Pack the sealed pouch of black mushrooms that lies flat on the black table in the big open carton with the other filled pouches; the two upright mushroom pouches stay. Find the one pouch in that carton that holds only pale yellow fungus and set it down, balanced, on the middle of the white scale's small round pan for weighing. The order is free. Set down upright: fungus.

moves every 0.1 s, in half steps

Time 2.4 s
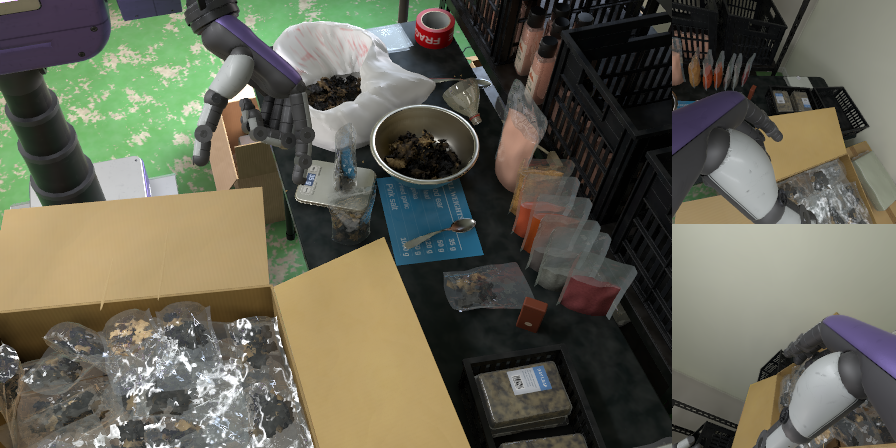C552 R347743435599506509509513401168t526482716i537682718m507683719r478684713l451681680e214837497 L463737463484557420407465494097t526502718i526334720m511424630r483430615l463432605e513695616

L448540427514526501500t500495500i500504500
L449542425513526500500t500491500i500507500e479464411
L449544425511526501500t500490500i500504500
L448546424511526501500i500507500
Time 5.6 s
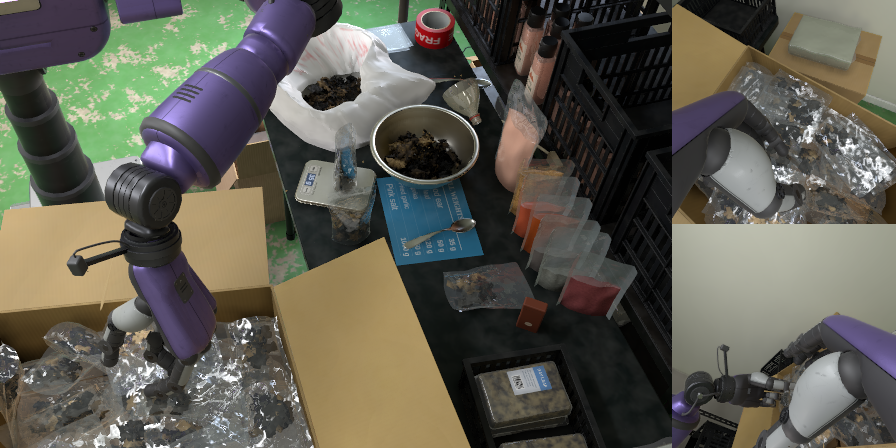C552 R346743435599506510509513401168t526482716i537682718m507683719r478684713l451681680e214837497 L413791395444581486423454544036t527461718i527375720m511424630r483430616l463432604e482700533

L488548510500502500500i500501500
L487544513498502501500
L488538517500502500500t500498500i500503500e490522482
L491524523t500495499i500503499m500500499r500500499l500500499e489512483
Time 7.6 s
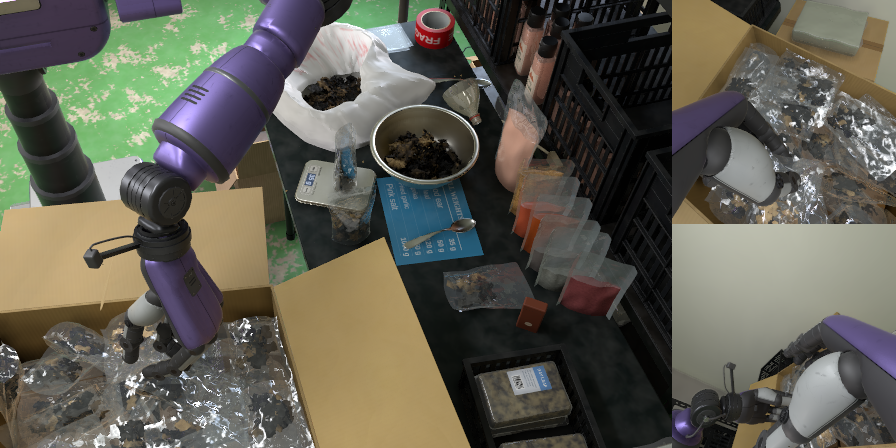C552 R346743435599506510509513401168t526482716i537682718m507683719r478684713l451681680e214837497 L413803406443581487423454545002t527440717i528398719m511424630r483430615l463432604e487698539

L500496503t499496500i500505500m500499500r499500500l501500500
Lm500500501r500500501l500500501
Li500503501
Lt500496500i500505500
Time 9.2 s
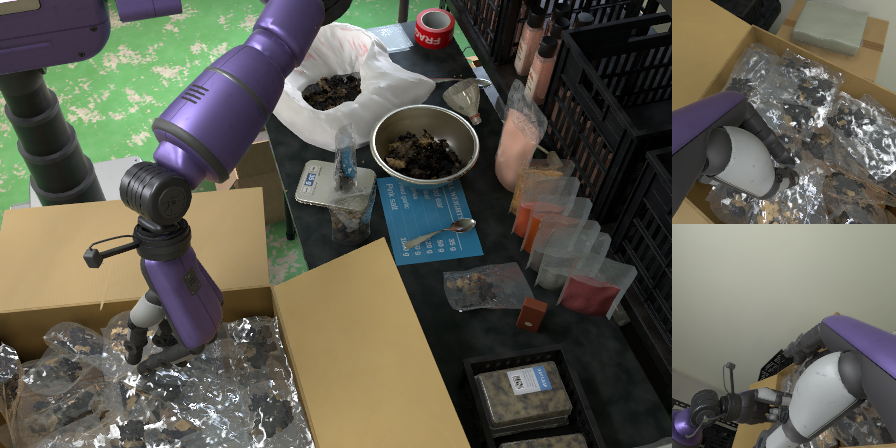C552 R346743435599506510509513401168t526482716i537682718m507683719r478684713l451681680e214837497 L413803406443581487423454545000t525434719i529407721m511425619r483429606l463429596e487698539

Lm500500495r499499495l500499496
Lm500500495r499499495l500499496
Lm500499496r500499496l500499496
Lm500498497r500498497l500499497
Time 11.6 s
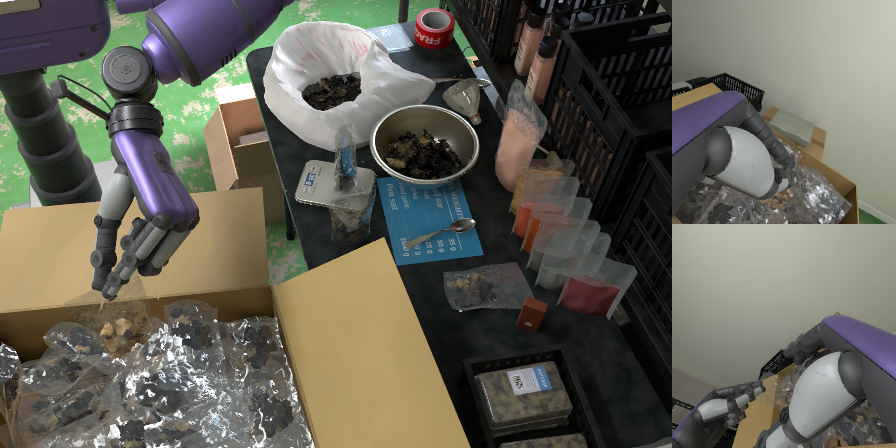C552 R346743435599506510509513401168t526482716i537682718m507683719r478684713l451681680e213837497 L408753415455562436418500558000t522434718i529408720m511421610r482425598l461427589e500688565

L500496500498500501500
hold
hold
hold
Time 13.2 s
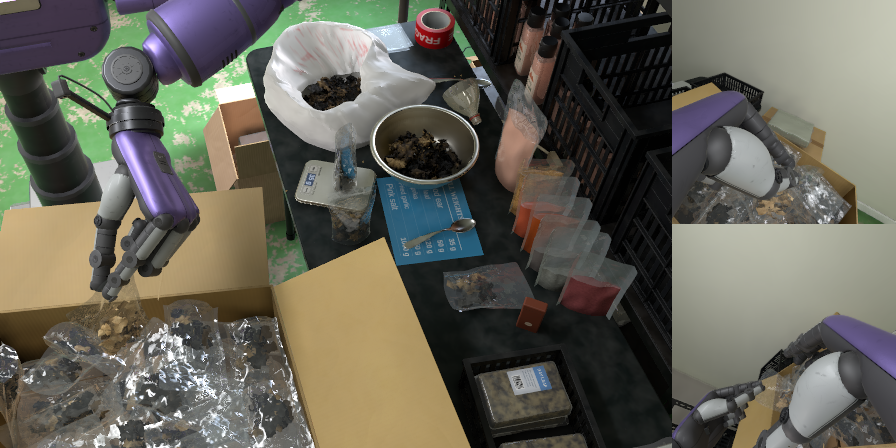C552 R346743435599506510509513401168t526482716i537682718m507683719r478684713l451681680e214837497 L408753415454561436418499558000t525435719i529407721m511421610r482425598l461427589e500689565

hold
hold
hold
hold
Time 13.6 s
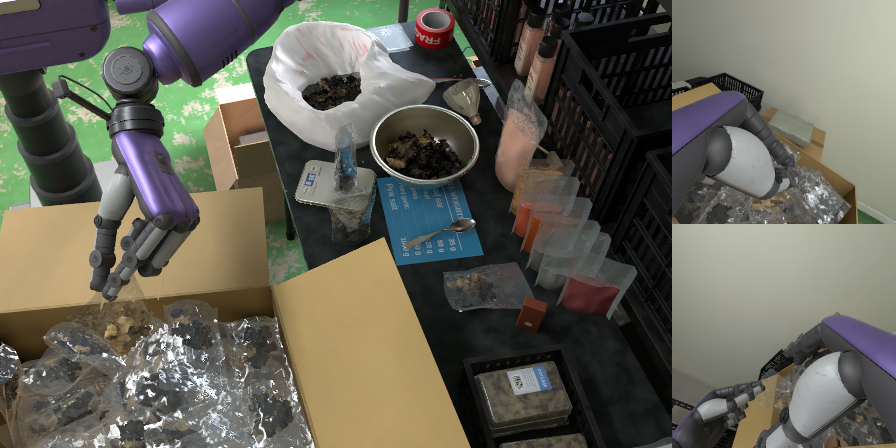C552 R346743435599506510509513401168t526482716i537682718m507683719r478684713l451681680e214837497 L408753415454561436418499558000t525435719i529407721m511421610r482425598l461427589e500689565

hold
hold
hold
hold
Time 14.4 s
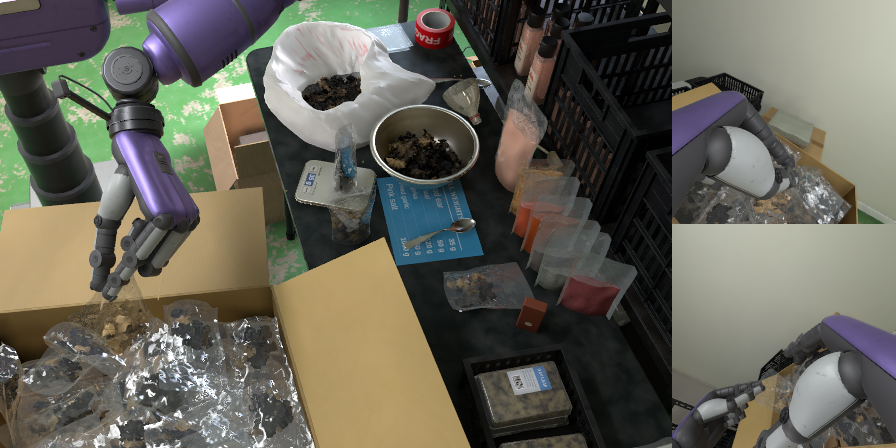C552 R346743435599506510509513401168t526482716i537682718m507683719r478684713l451681680e214837497 L408753415454561436418499558000t525435719i529407721m511421610r482425598l461427589e500689565

hold
hold
hold
hold
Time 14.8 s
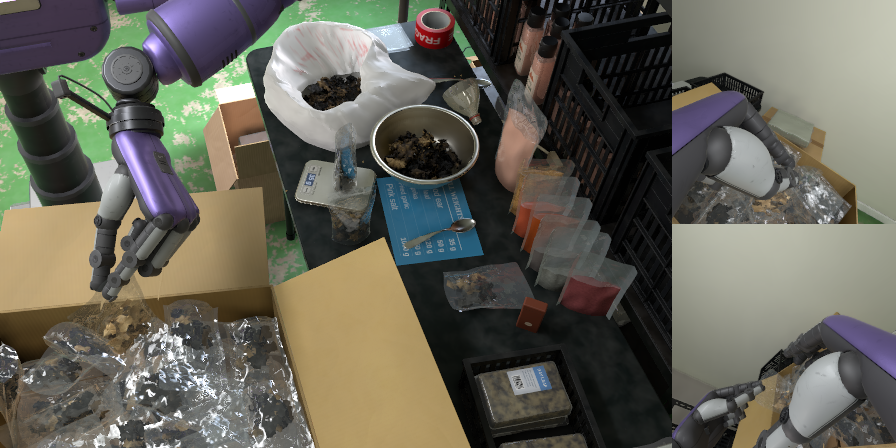C552 R346743435599506510509513401168t526482716i537682718m507683719r478684713l451681680e214837497 L408753415454561436418499558000t525435719i529407721m511421610r482425598l461427589e500689565

hold
hold
hold
hold
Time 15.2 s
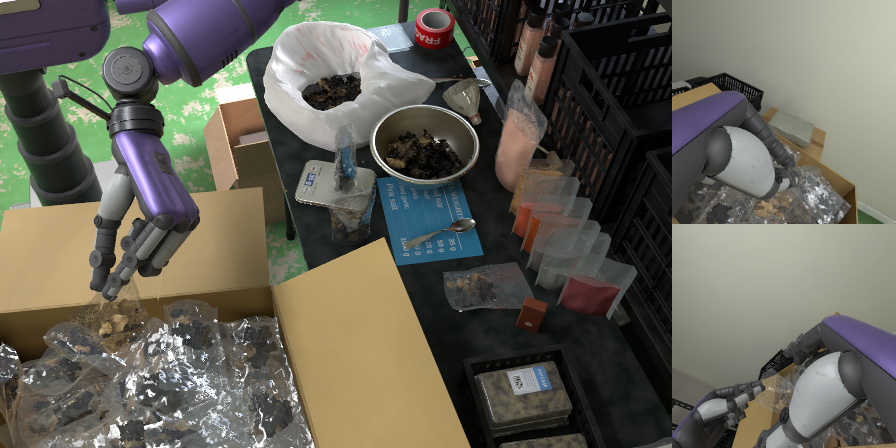C552 R346743435599506510509513401168t526482716i537682718m507683719r478684713l451681680e214837497 L408753415454561436418499558000t525435719i529407721m511421610r482425598l461427589e500689565

hold
hold
hold
hold
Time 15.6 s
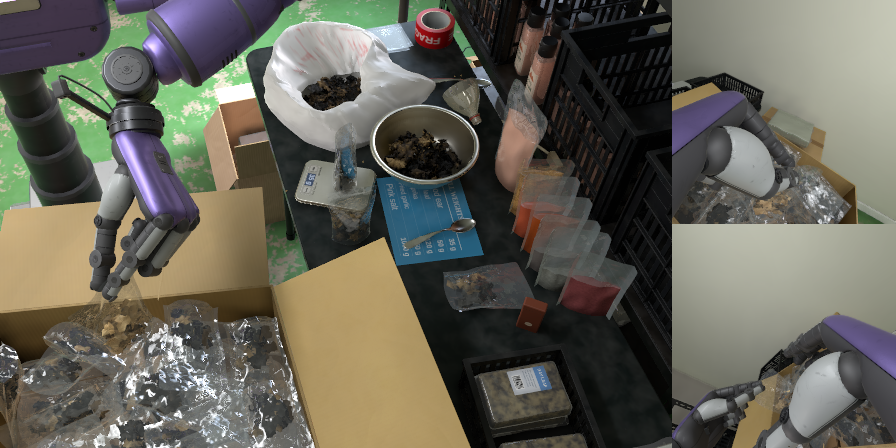C552 R346743435599506510509513401168t526482716i537682718m507683719r478684713l451681680e214837497 L408753415454561436418499558000t525435719i529407721m511421610r482425598l461427589e500689565

hold
hold
hold
hold
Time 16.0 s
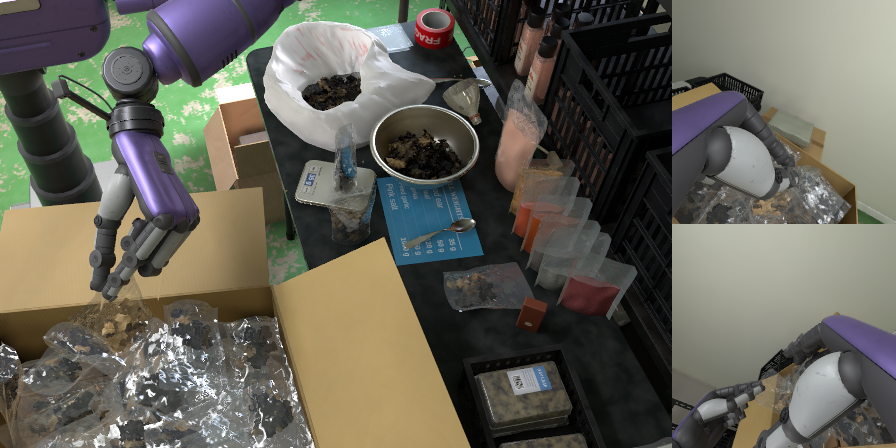C552 R346743435599506510509513401168t526482716i537682718m507683719r478684713l451681680e214837497 L408753415454561436418499558000t525435719i529407721m511421610r482425598l461427589e500689565

hold
hold
hold
hold
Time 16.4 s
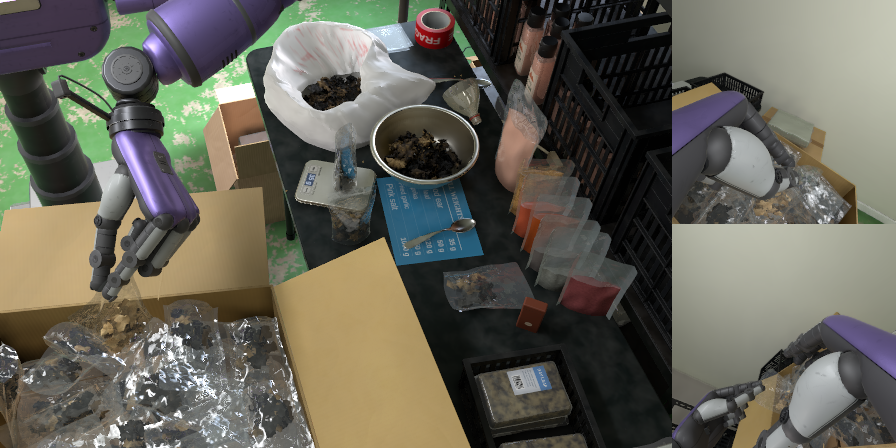C552 R347743435599506510509513401168t526482716i537682718m507683719r478684713l451681680e214837497 L408753415454561436418499558000t525435719i529407721m511421610r482425598l461427589e500689565

hold
hold
hold
hold
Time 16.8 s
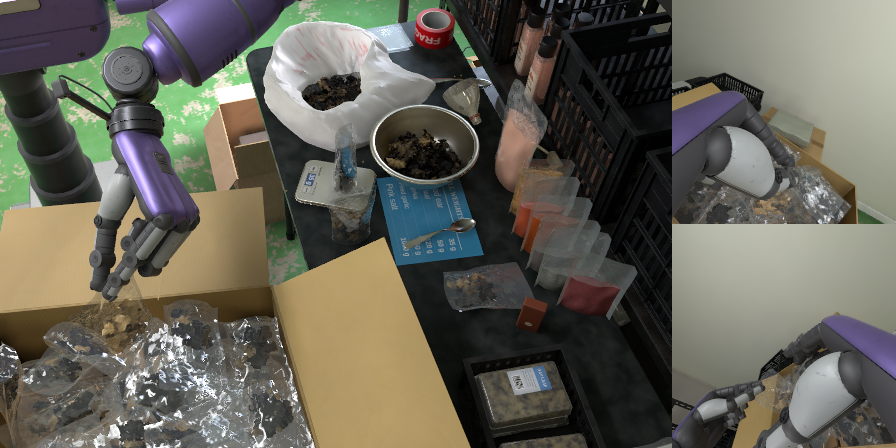C552 R347743435599506510509513401168t526482716i537682718m507683719r478684713l451681680e214837497 L408753415454561436418499558000t525435719i529407721m511421610r482425598l461427589e500689565

hold
hold
hold
hold
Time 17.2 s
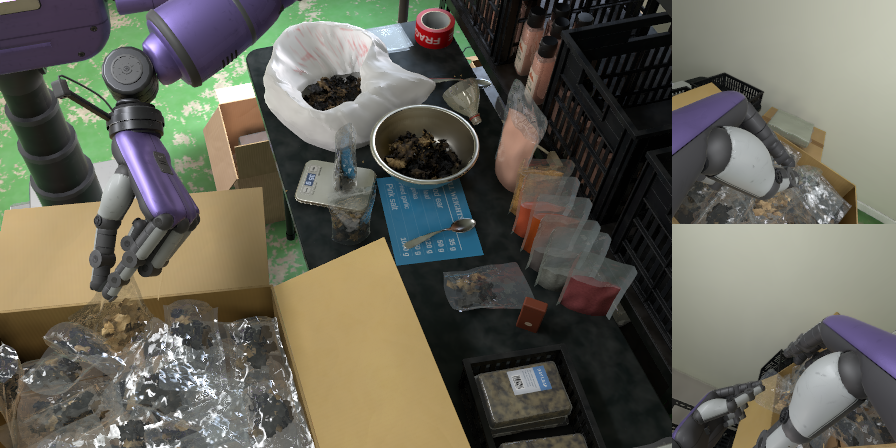C552 R347743435599506510509513401168t526482716i537682718m507683719r478684713l451681680e214837497 L408753415454561436418499558000t525435719i529407721m511421610r482425598l461427589e500689565

hold
hold
hold
hold
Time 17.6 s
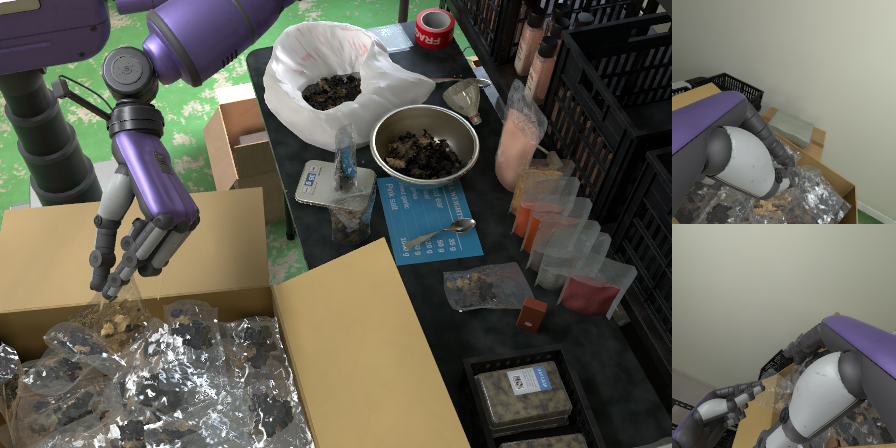C552 R347743435599506510509513401168t526482716i537682718m507683719r478684713l451681680e214837497 L408753415454561436418499558000t525435719i529407721m511421610r482425598l461427589e500689565

hold
hold
hold
hold
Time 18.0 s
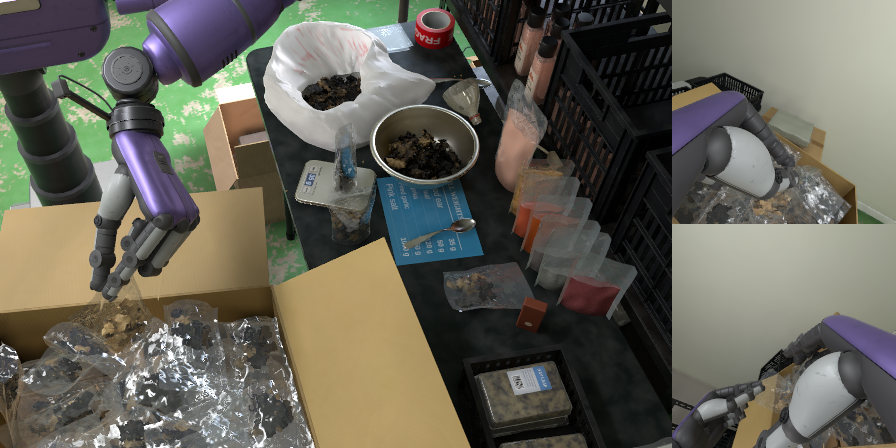C552 R347743435599506510509513401168t526482716i537682718m507683719r478684713l451681680e214837497 L408753415454561436418499558000t525435719i529407721m511421610r482425598l461427589e500689565

L501498504
L511498517500502500500
L524500532500504500500e511504522
L542504551500506500500e525506552
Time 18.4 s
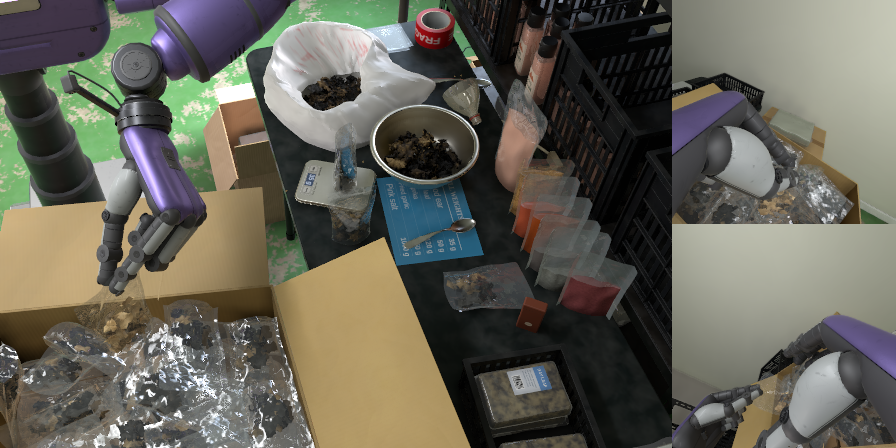C552 R346743435599506510509513401168t526482716i537682718m507683719r478684713l451681680e213837497 L412753419453562437419500559000t525435719i529407721m511421610r482425598l461427589e502689570

L556508565500508500500e539522576
L566508575500510500500e549548592
L570510580500512500500
L573510580501512502500
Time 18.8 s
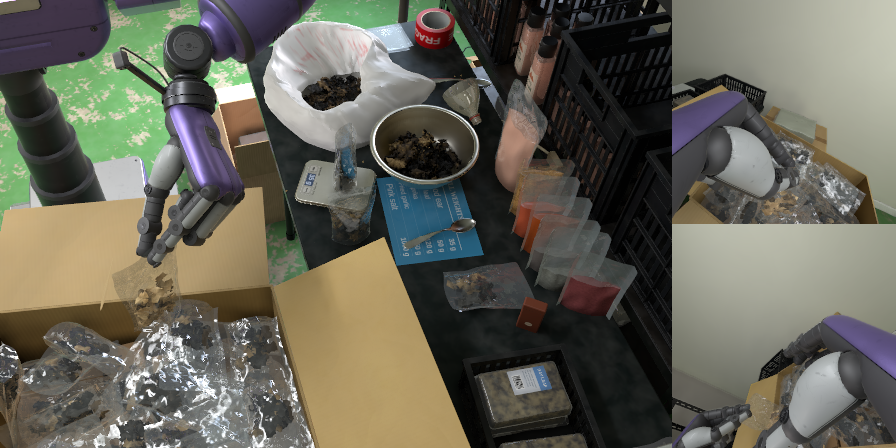C552 R347743435599506510509513401168t526482716i537682718m507683719r478684713l451681680e213837497 L425756435449561440424500565000t525435719i529407721m511421610r482425598l461427589e512698593

L575510579503510500500
L576508574502508499500
L577508572502506499500
L581506568503506500500
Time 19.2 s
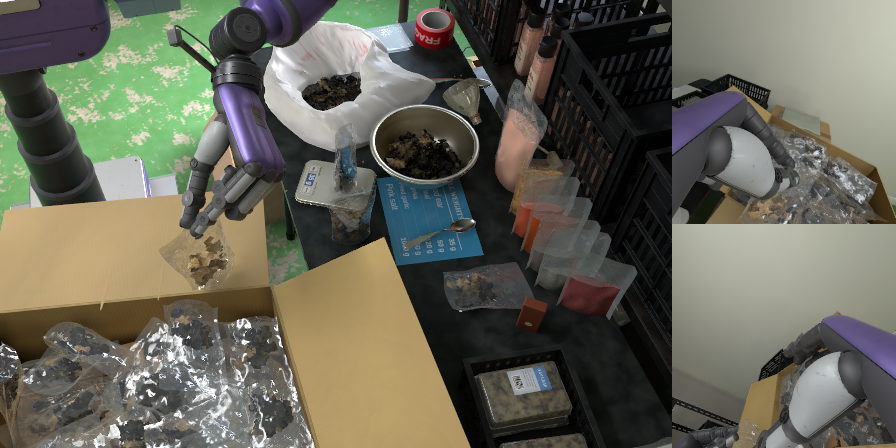C552 R347743435599506510509513401168t526482716i537682718m507683719r478684713l451681680e213837497 L439757448446561442428501569000t525435719i529408720m511421610r482425598l461427589e519716620

L584506565
L587506563501504502500
L591506560
L595504556
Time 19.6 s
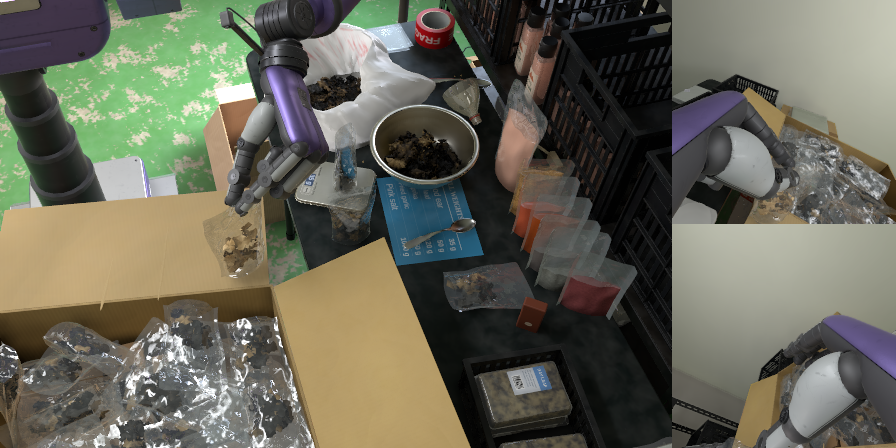C552 R346743435599506510509513401168t526482716i537682718m507683719r478684713l451681680e213837497 L457759462444561444429500571000t525435719i529408720m511421610r482425598l461427589e518741642

L594502552502498499500e487552547
R500498503 L596502545502496499500
L598502541503494500500
L603500532503492500500
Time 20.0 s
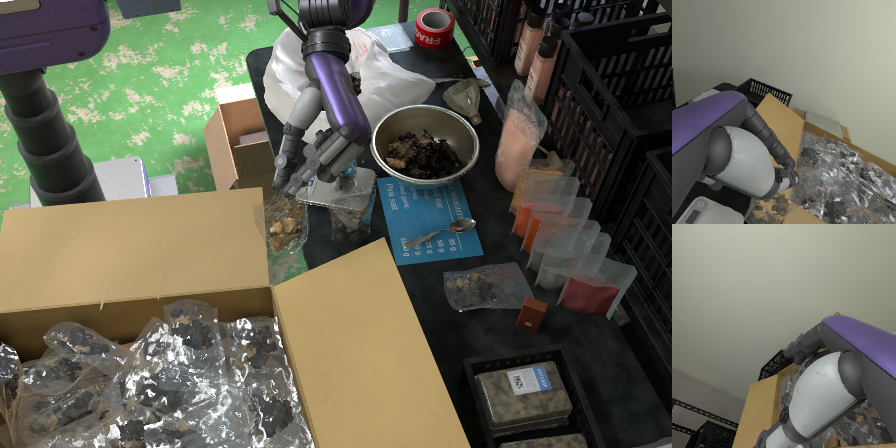C552 R346743435599506510509513401168t526482716i537682718m507683719r478684713l451681680e213837497 L477760471445561442428500569000t525434719i529408720m511421610r482425598l461427589e512758654

L604500529502490499500
L602504527502490499500e498500507
L602512527502488499500
L597528524502488499500
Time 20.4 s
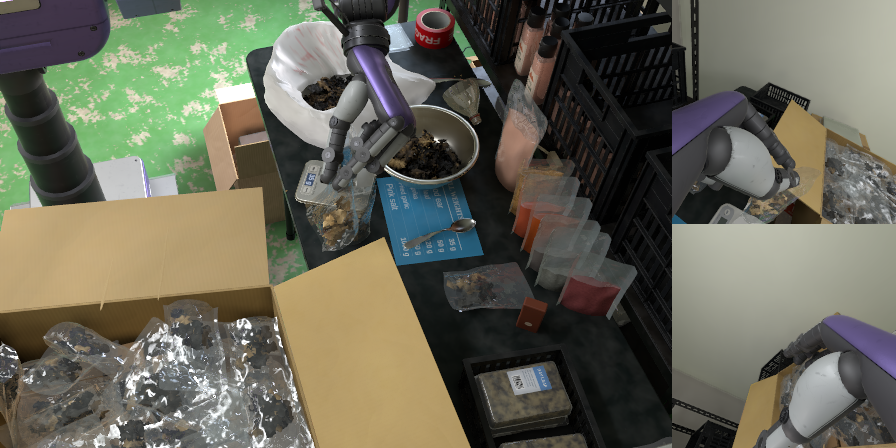C552 R347743435599506510509513401168t526482716i537682718m507683719r478684713l451681680e213837497 L502762477450561439423499563000t525435719i529409720m511421610r482425598l461427589e509765660

L590544522502488499500
L572566519500488500500
L551584515499488498500e495502512
L527600511499488498500
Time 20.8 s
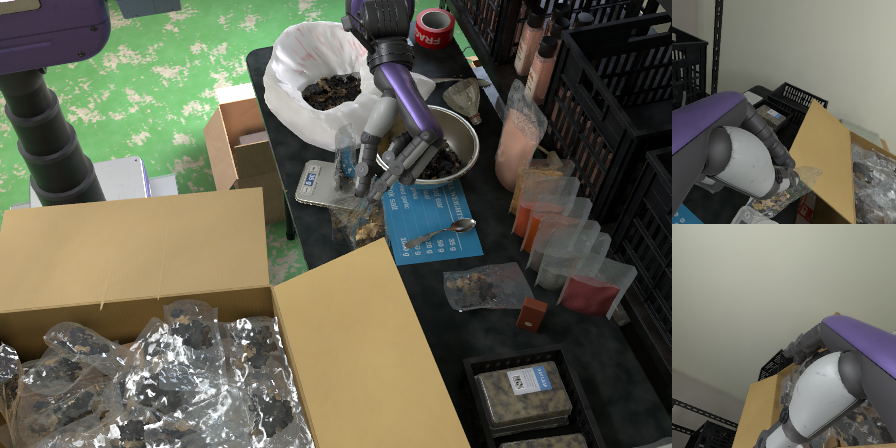C552 R347743435599506510509513401168t526482716i537682718m507683719r478684713l451681680e214837497 L516778480453561436419500559000t525435719i529408720m511421610r482425598l461427589e505772665

L508604506500490500500
L491598502500492500500
L477588498500492497500
L459566494
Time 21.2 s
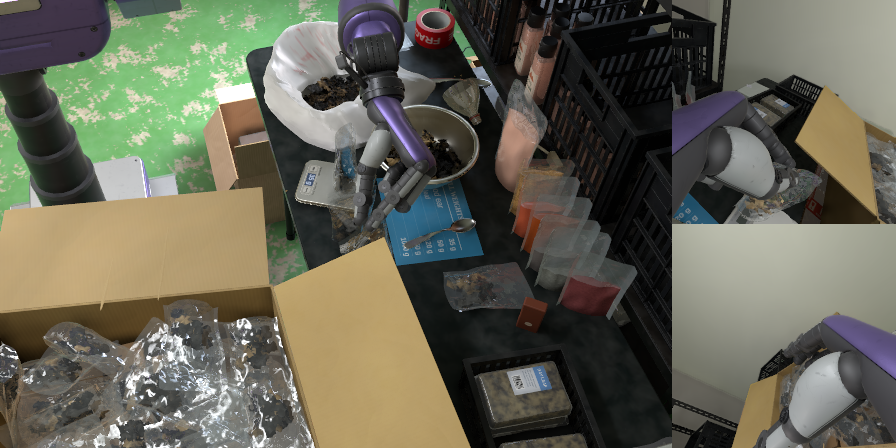C552 R347743435599506510509513401168t526482716i537682718m507683719r478684713l451681680e214837497 L515796479456561434417500555000t525435719i529408720m511421610r482425598l461427589e501777669

L447542492502496499500e517486476
L448518491e523478471
L458506493
L475500497
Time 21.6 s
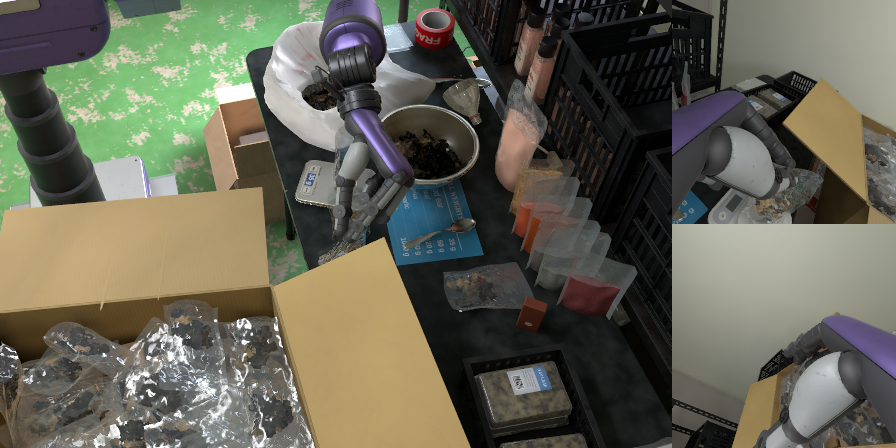C552 R347743435599506510509513401168t526482716i537682718m507683719r478684713l451681680e214837497 L504802477458561433415500553000t525434719i529408720m511421610r482425598l461427589e501779668

hold
hold
hold
hold
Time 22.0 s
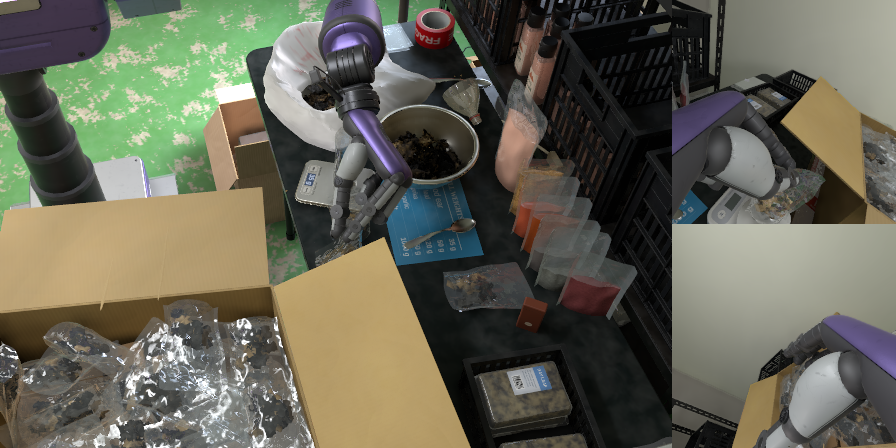C552 R347743435599506510509513401168t526482716i537682718m507683719r478684713l451681680e214837497 L504802477458562434416500554000t526436719i529410720m511421610r482425598l461427589e501778668

hold
hold
hold
hold
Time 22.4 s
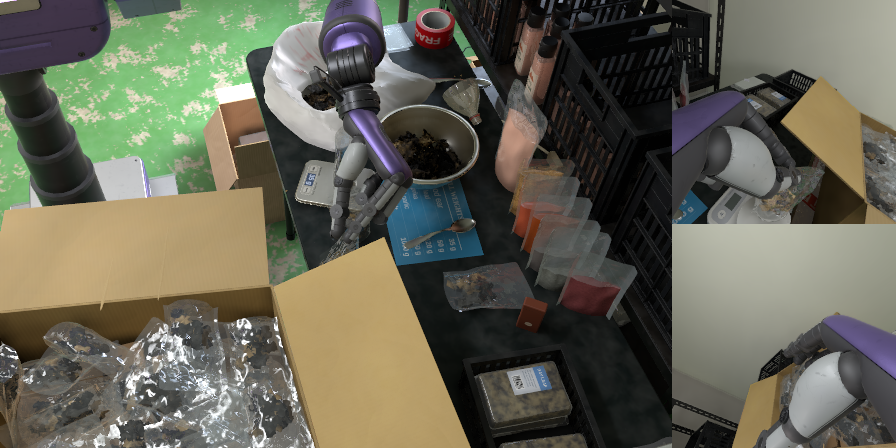C552 R347743435599506510509513401168t526482716i537682718m507683719r478684713l451681680e214837497 L504802477458562434416500554000t530435719i529408720m511421610r482425598l461427589e501778668

hold
hold
hold
hold
